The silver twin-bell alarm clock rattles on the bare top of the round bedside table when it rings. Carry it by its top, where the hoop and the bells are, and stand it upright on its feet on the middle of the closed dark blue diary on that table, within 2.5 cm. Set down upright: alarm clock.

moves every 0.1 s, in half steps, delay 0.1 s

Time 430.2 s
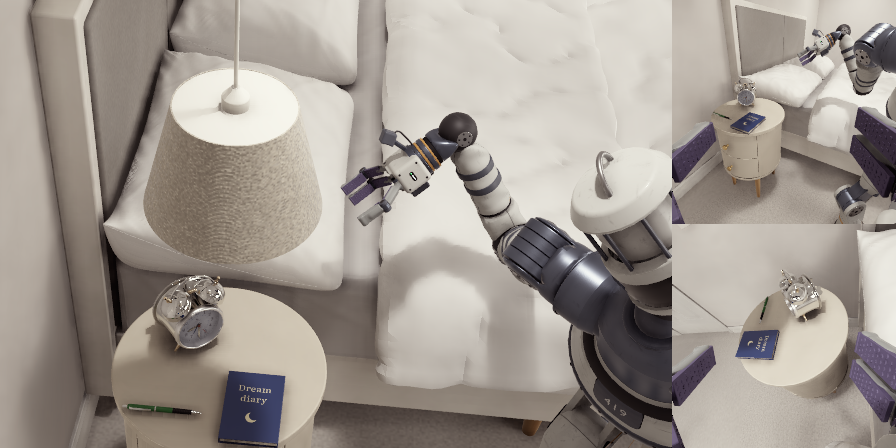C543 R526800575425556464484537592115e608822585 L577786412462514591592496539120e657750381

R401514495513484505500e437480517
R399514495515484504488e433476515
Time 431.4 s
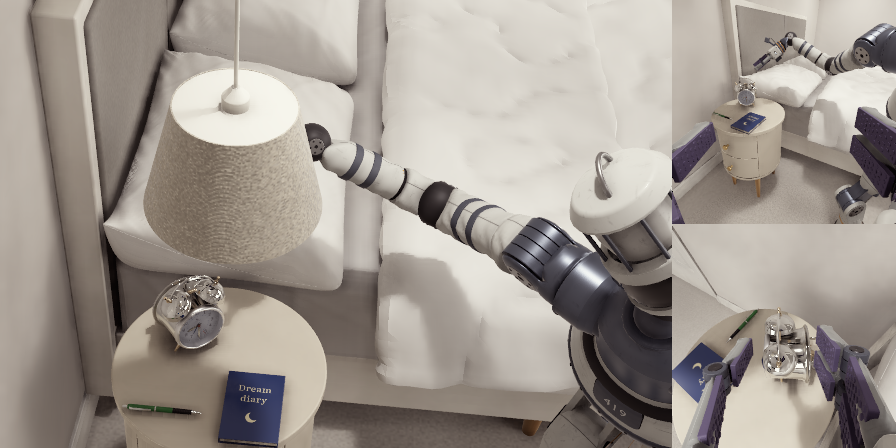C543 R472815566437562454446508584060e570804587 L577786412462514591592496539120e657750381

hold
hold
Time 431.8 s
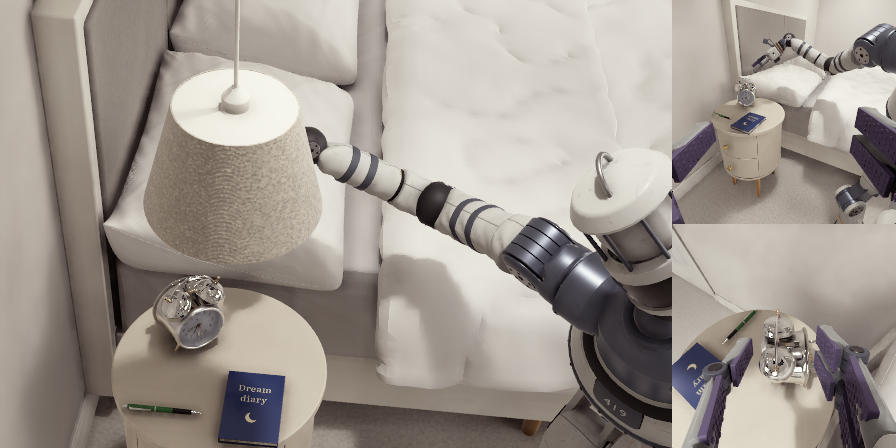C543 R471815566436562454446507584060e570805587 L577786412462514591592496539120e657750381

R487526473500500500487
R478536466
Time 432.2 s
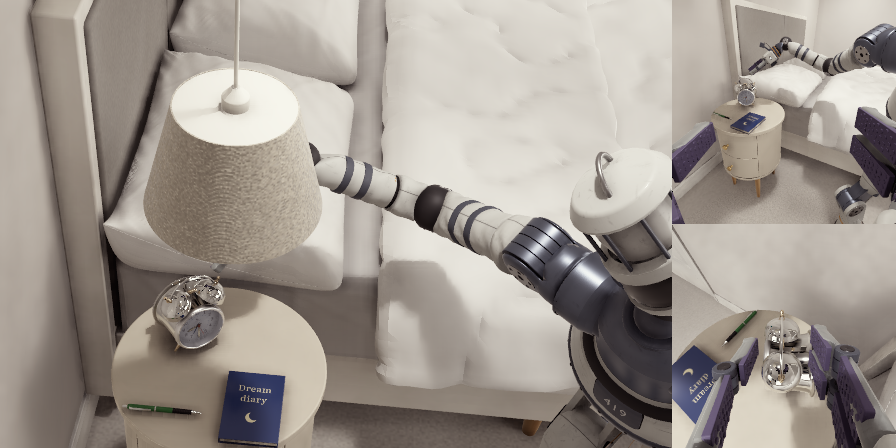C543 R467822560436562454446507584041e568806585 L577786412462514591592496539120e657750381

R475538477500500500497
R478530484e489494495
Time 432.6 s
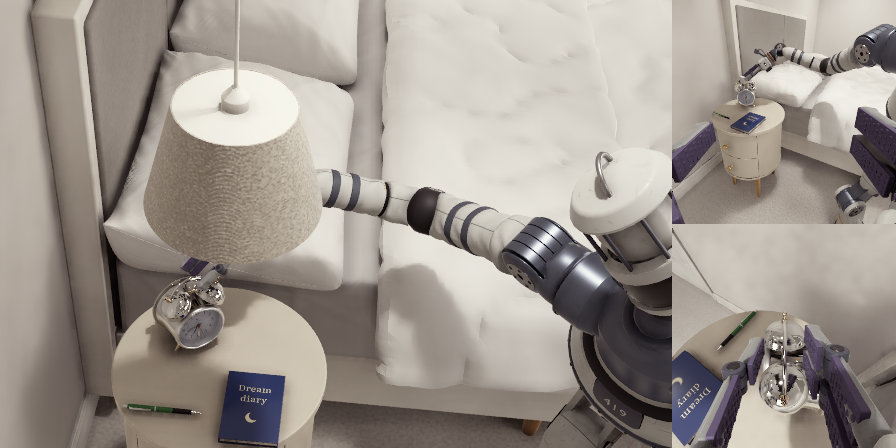C543 R463828556437562454446507584038e566805583 L577785412462514591592496539120e657750381

hold
hold
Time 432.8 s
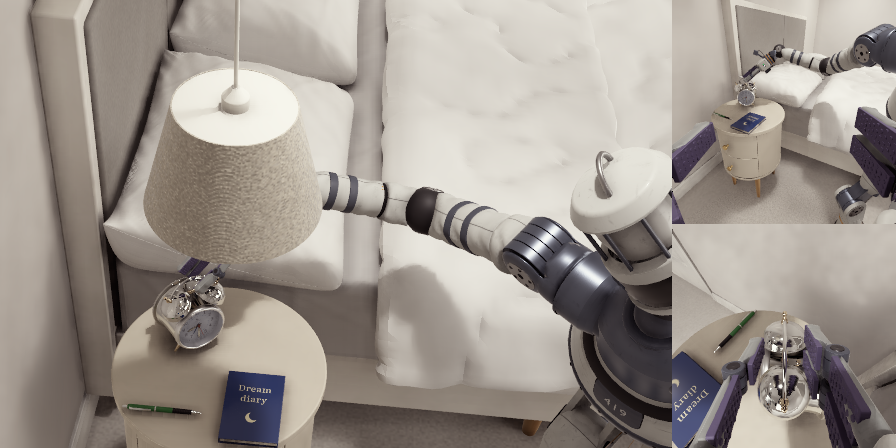C543 R462829556437562454446507584038e565805583 L577786412462514591592496539120e657750381

R500498500500502500462
hold
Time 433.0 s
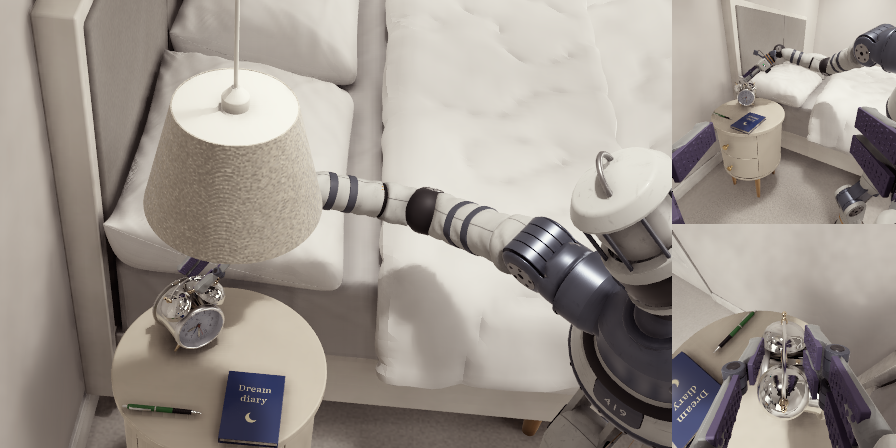C543 R462829556436562454447507584038e565805583 L577786412462514591592496539120e656750381

hold
hold
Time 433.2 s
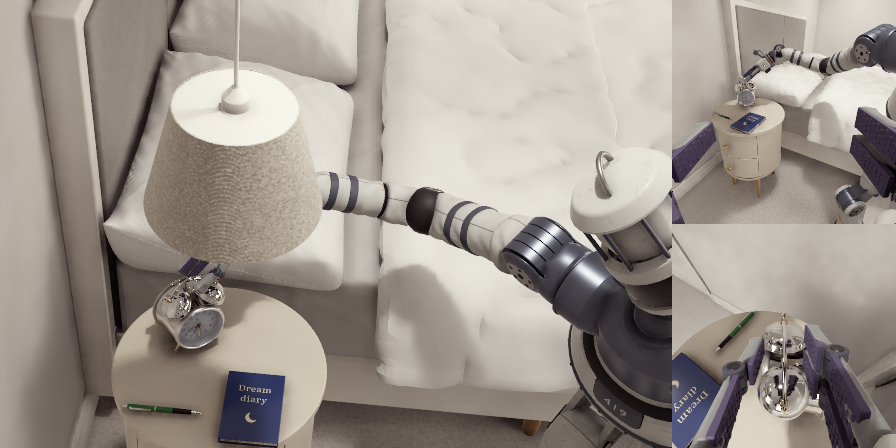C543 R462829556436562455447507584025e565805583 L577786412462514591592496539120e656750381

hold
hold
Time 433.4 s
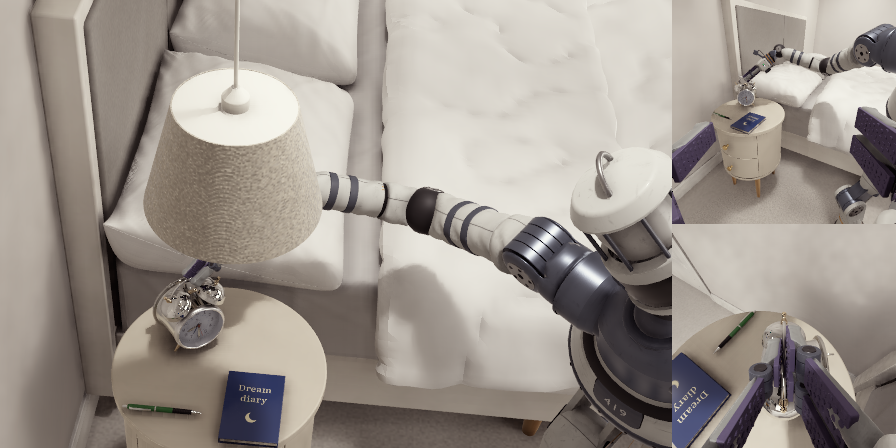C543 R462829556436562455447507584003e565805583 L577786412462514591592496539120e656750381

hold
hold
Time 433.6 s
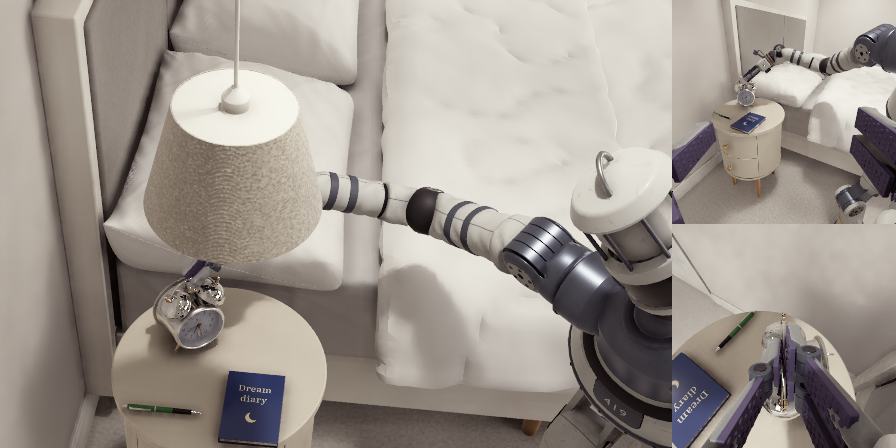C543 R462829556436562455447507584003e565805583 L577786412462514591592496539120e656750381

R500490498
R500480498
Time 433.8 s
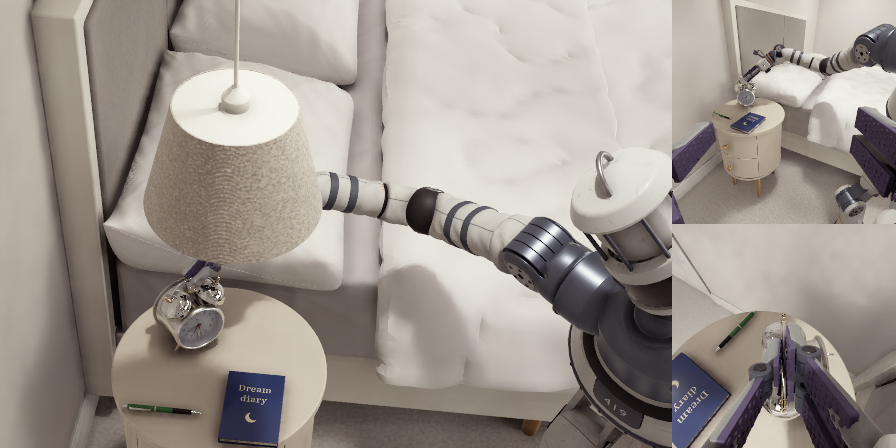C543 R462828556436562455447507584003e565805583 L577786412462514591592496539120e656750381

R500464498
R500458500
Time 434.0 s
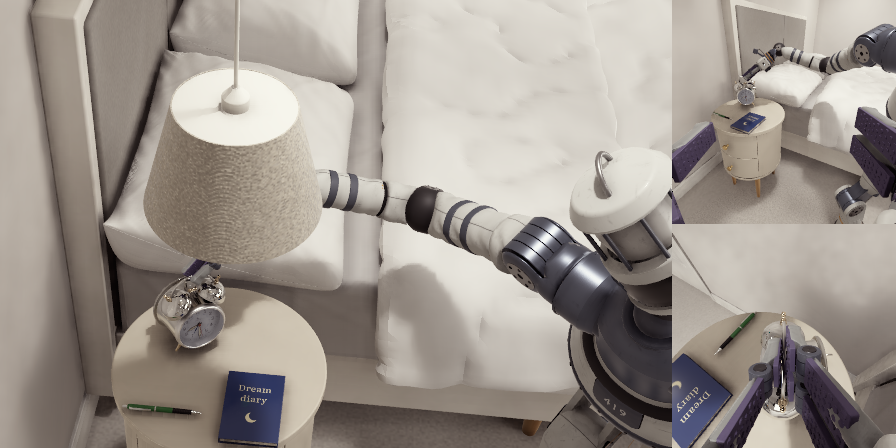C543 R462825555436563455447507584004e565804584 L577786412462514591592496539120e656750381

R500458500
R500462500
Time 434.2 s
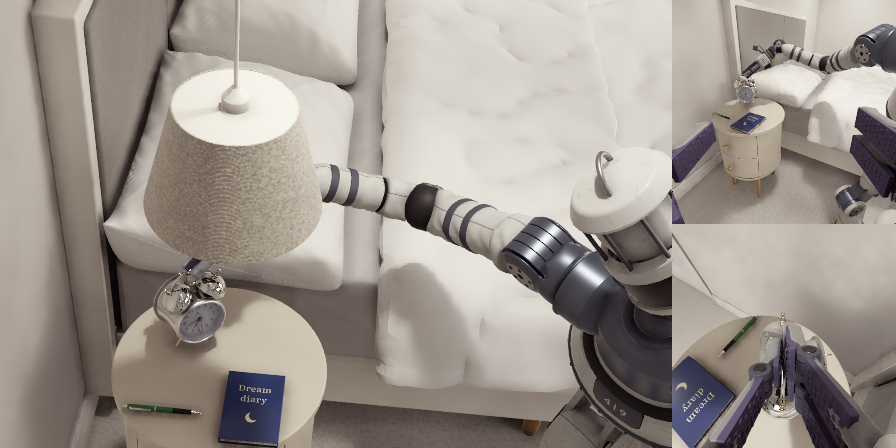C543 R462821556436563455447507584004e564803584 L577786412462514591592496539120e656750381

R500476500
hold
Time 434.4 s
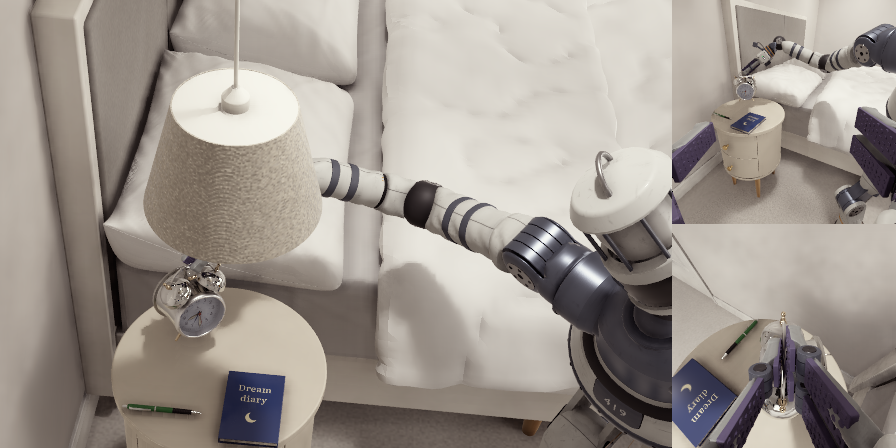C543 R462818556436563455447507584004e564802584 L577786412462514591592496539120e656750381

hold
hold
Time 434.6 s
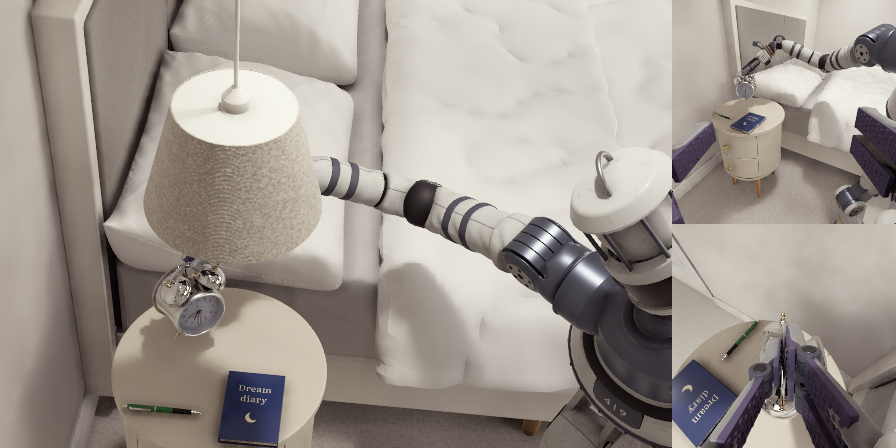C543 R462818556436562455447507584003e564802584 L577786412462514591592496539120e656750381

R502498500
R506498495500498502500
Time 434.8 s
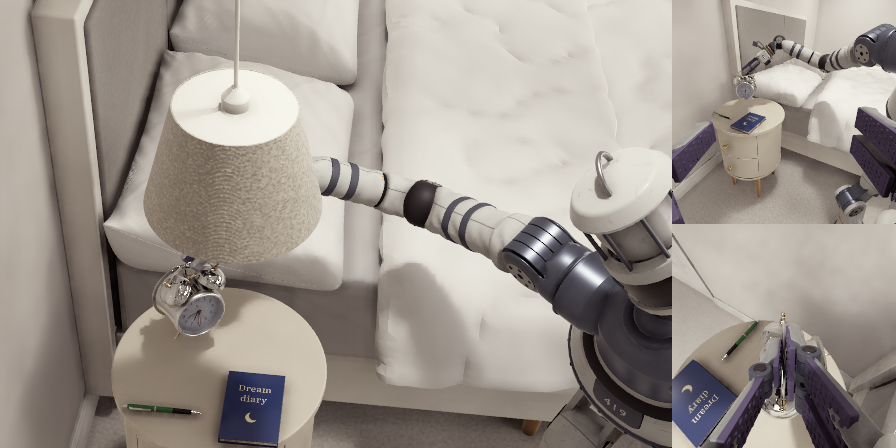C543 R462818556436562455447507584003e564802584 L577786412462514591592496539120e656750381

R509498489
R517496476500494500500
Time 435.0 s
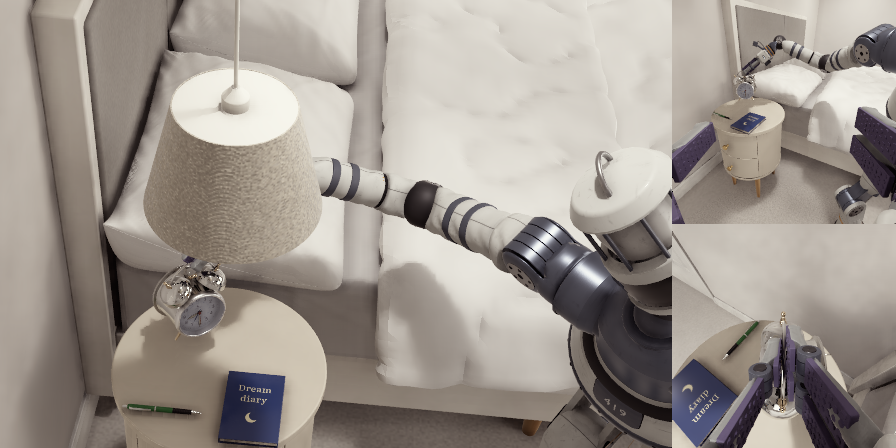C543 R463818554436562454446506584003e564802584 L577786412462514591592496539120e657750381

R530494461500492500500
R542494443500488502500e521512508
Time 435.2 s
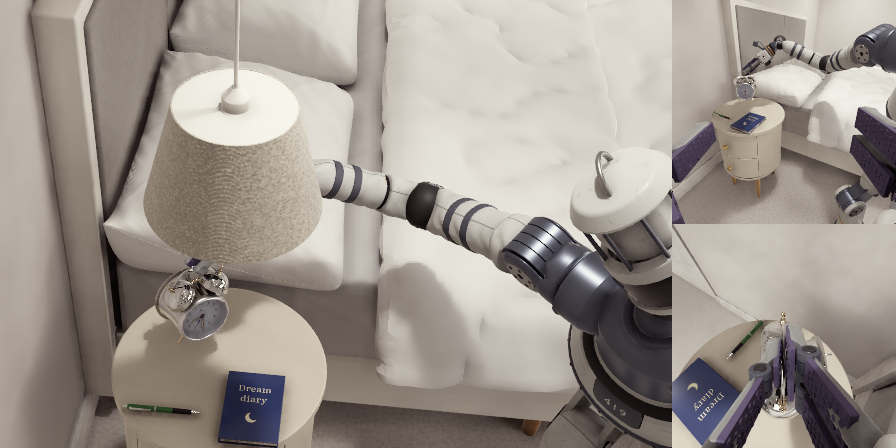C543 R466818551438562453444506583003e565804584 L577786412462514591592496539120e656750381

R553494430500486502500
R558494423498482500500
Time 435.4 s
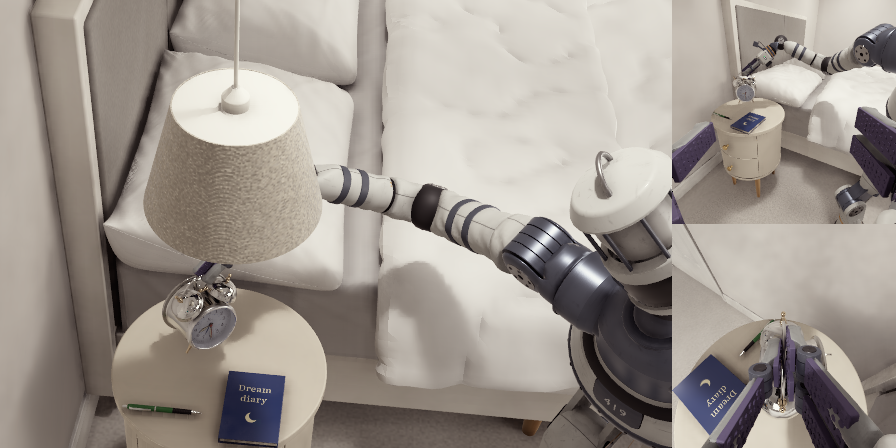C543 R471817544439562451441505580004e568805585 L577786412462514591592496539120e656750381

R558494423498482500500
R552496428500484500500
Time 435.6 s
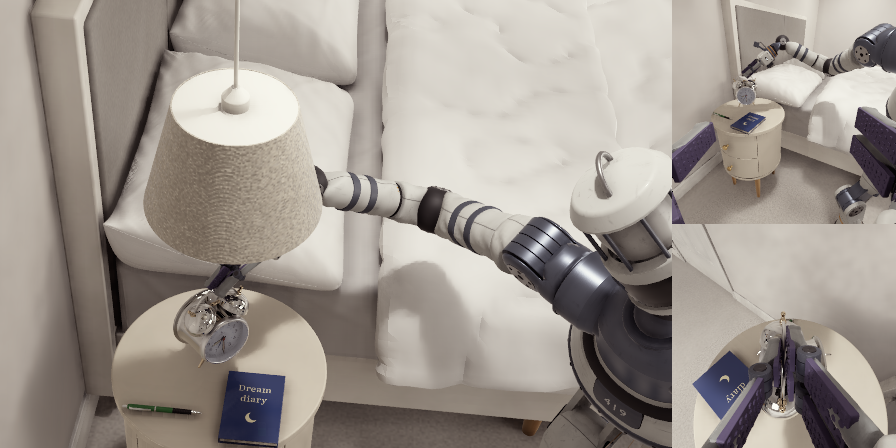C543 R477817536442562447436505577004e570807585 L577786412462514591592496539120e656750381

R549498434500486500500
R542500443498488500500e508504503
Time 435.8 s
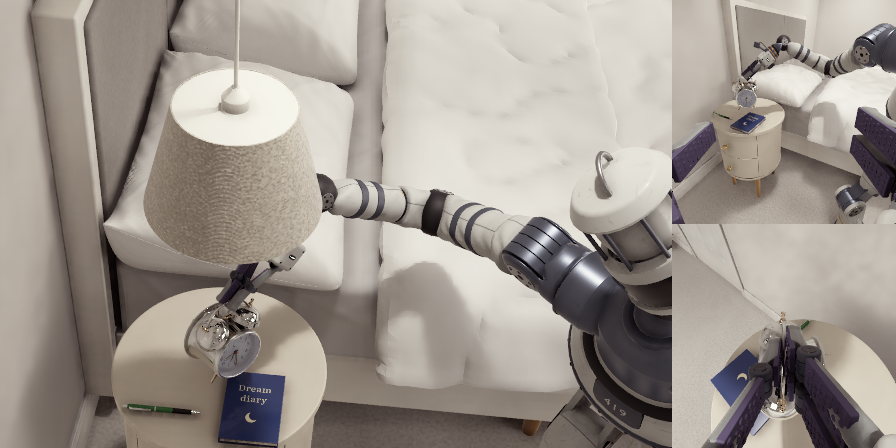C543 R482817529444562445433505574004e571808585 L577786412462514591592496539120e656750381

R537508452498488500500
R532516458500490500500
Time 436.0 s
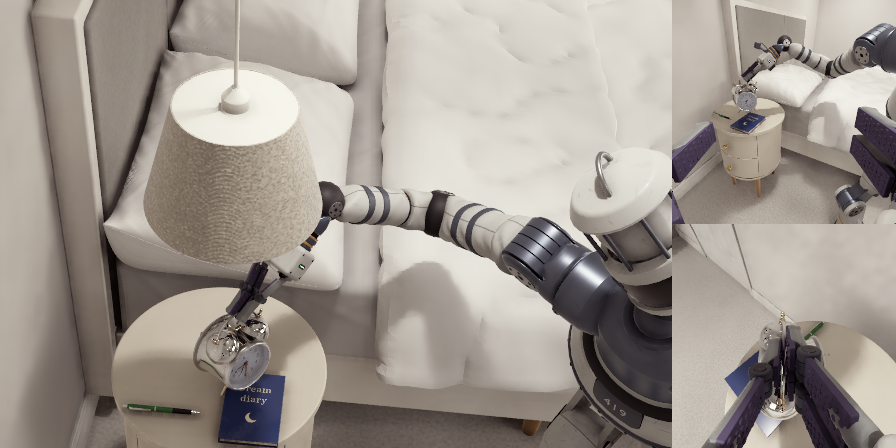C543 R486817524446562443430505571004e572809585 L577786412462514591592496539120e657750381

R526520465500492500500
R521522474500494500500
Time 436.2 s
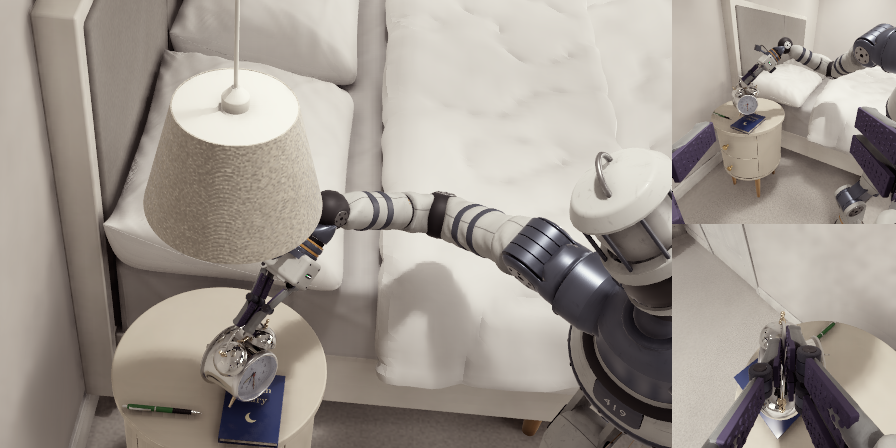C543 R489820520448562442428505569004e573810585 L577786412462514591592496539120e657750381

R516522480
R511520489500496500500
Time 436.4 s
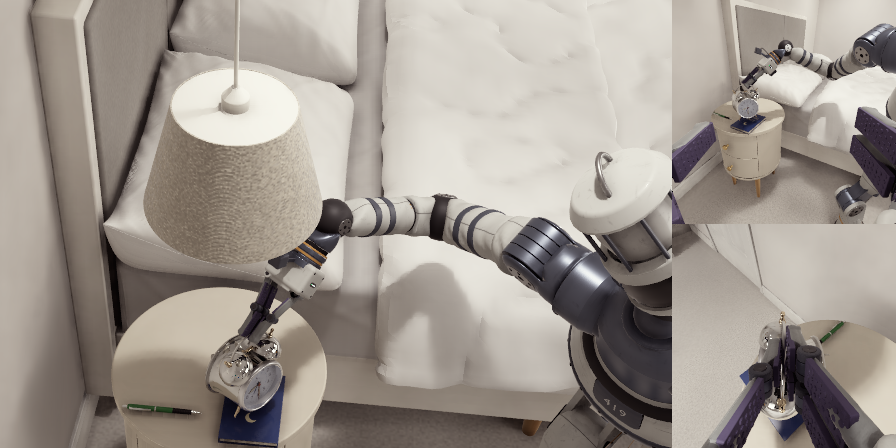C543 R491822518448562441427505568004e574811585 L577786412462514591592496539120e657750381

R505514493
R506508495
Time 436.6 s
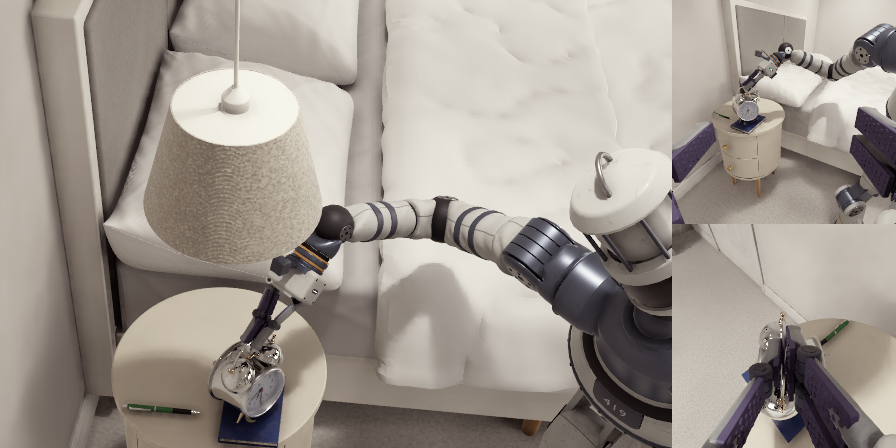C543 R491824517449562440426505567004e574812585 L577786412462514591592496539120e657750381

R507502493
R508502495
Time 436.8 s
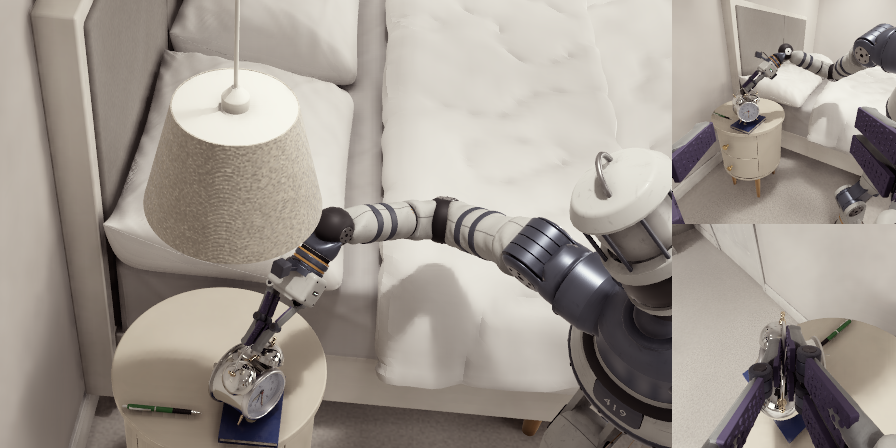C543 R492824516449562440426505567004e575812585 L577786412462514591592496539120e657750381

R504500498
R502500500
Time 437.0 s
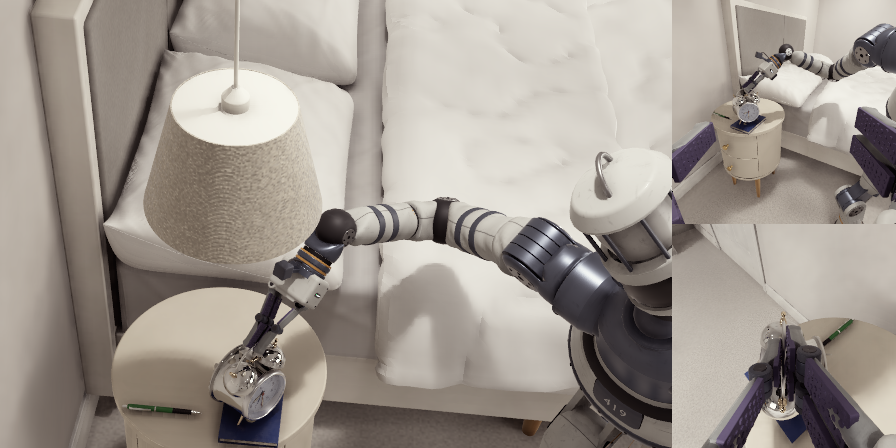C543 R492825516449562440426505567004e575812585 L577786412462514591592496539120e657750381

hold
hold
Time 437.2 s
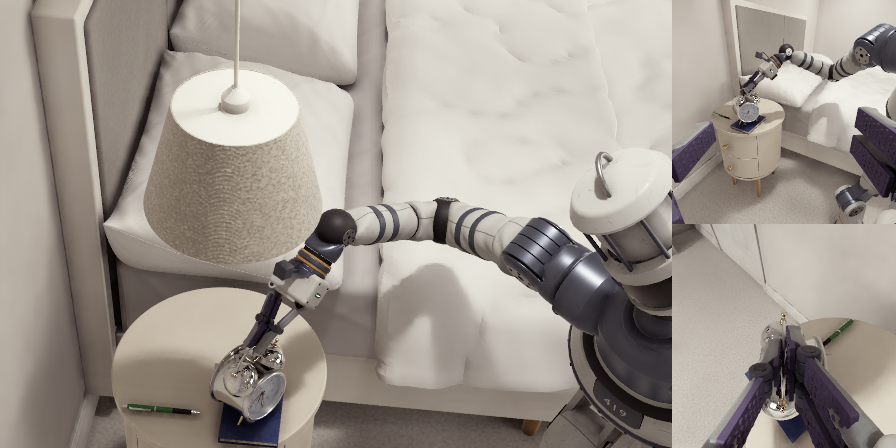C543 R492825516449562440426505567003e575812585 L577786412462514591592496539120e657750381

R500502500500500500532
hold
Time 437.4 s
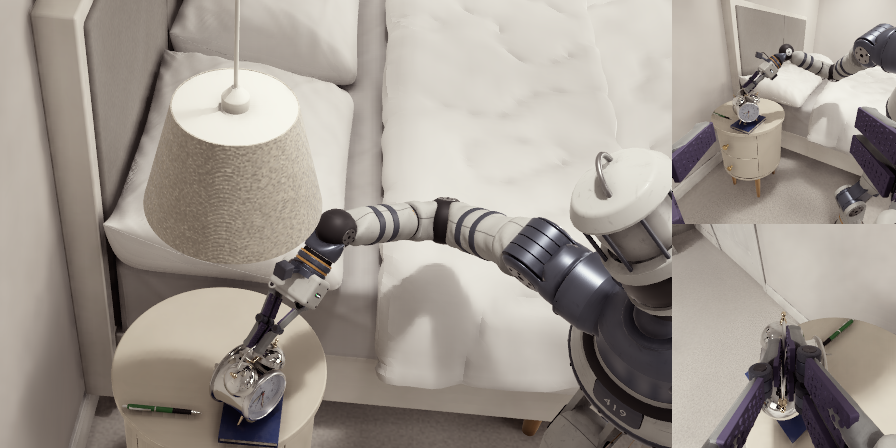C543 R492825516449562440426505567003e575812585 L577786412462514591592496539120e657750381

hold
hold
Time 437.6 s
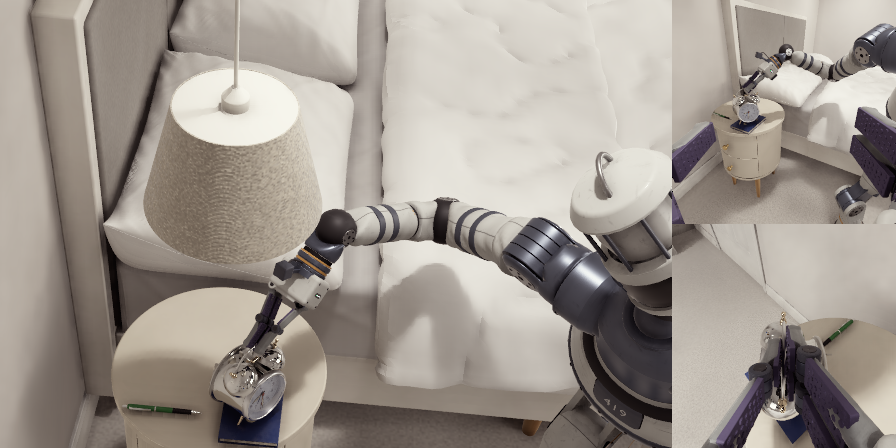C543 R492825516449562440426505567003e575812585 L577786412462514591592496539120e657750381

hold
hold
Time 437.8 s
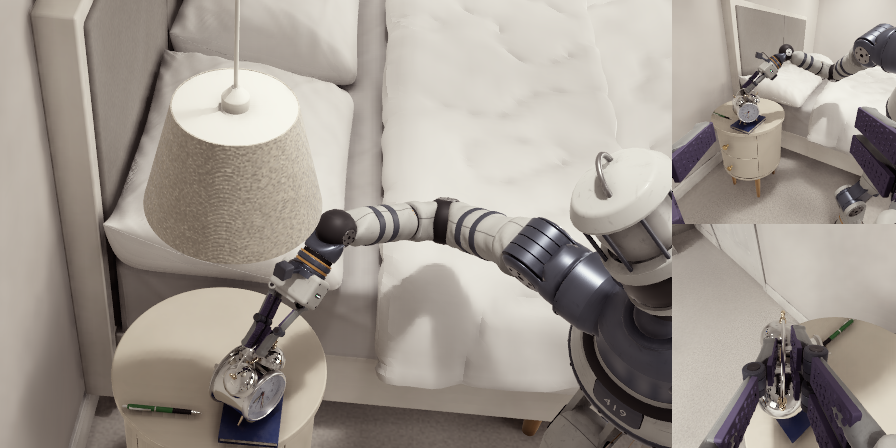C543 R492825516449562440426505567035e575812585 L577786412462514591592496539120e657750381

hold
hold
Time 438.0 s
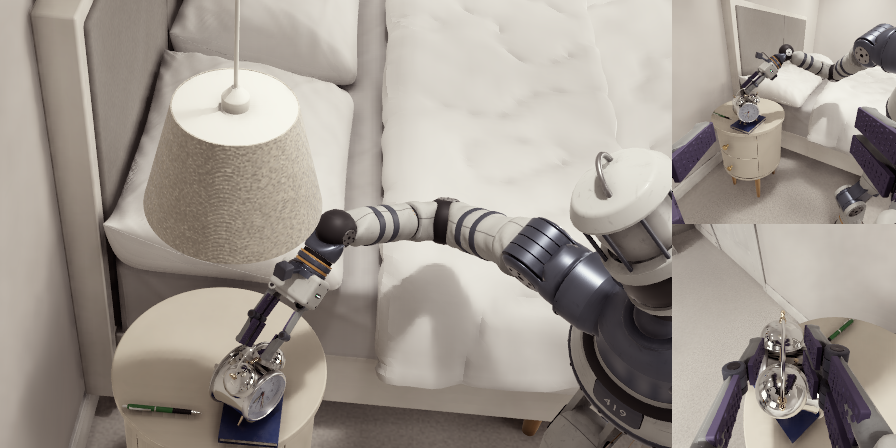C543 R492825516449562440426505567038e575812585 L577786412462514591592496539120e657750381

R505492506500500500507
R514480517
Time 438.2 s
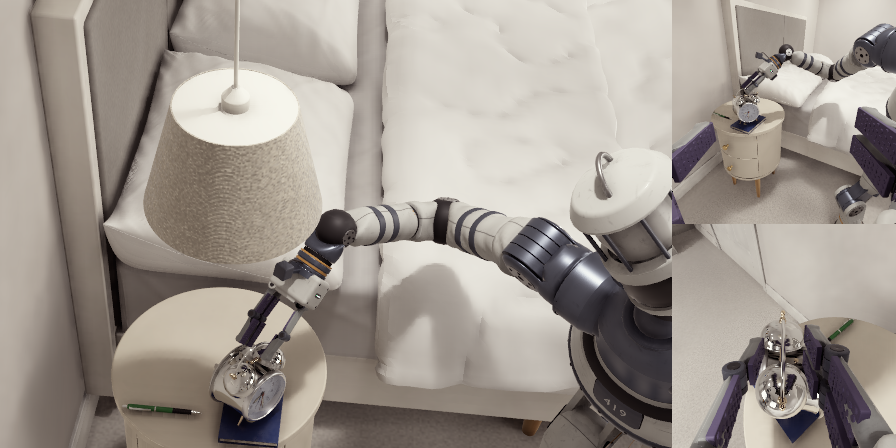C543 R493824516449562440426505567045e575812585 L577786412462514591592496539120e657750381

R525464529500500500513
R534448538e524494514
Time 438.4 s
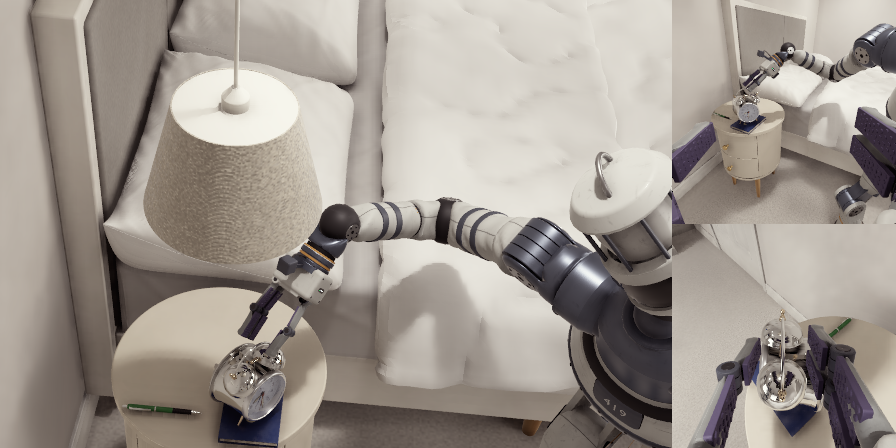C543 R495821519449562440426505567055e577813586 L577786412462514591592496539120e657750381

R539440546500500500515
R541436548
